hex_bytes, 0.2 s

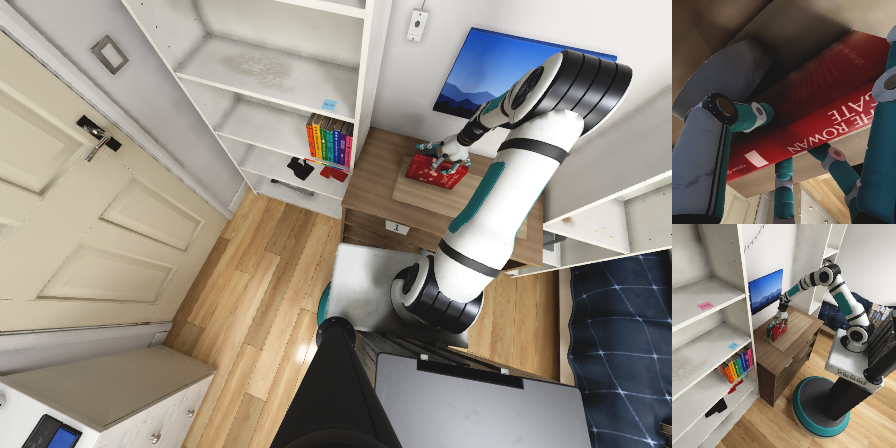R 425 768 560, -13 99 5, -33 0 -94, 43, tips 0 -29 146, 113 -36 129, 17 24 147, -17 24 147, -109 -35 132. Base. Camera 905, 0 93 36, 100 0 0

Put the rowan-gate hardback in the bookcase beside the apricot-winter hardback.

8008008007FC7FF7F2BBA8008008008008008007F87F27FF80C7F47FF800800800800800800
